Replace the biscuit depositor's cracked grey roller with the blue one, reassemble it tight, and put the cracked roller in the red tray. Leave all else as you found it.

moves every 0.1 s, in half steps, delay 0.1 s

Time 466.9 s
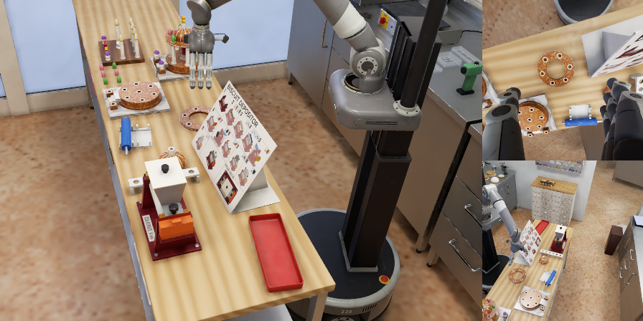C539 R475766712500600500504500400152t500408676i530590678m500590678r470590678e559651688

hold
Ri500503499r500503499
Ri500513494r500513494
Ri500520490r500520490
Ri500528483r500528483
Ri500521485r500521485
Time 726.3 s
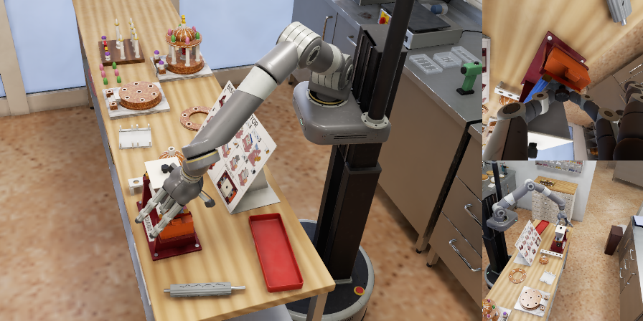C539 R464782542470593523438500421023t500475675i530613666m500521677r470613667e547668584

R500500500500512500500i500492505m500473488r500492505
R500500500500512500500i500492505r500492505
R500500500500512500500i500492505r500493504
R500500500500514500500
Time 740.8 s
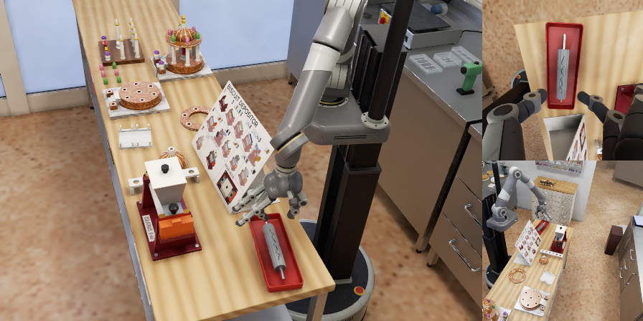C539 R542786541499600500402499482056t500459676i530625657m500539678r470624657e577643598

hold
hold
hold
hold
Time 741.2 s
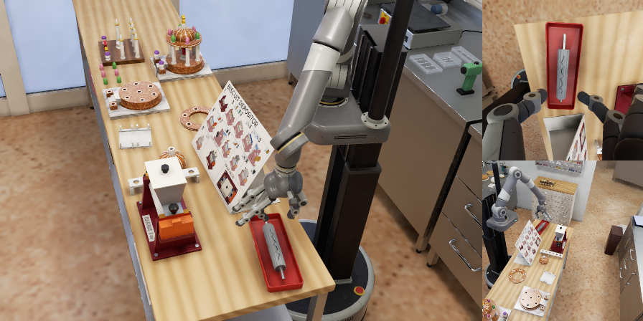C539 R542786541499600500402499482056t500459676i530625657m500539678r470624657e577643598

done
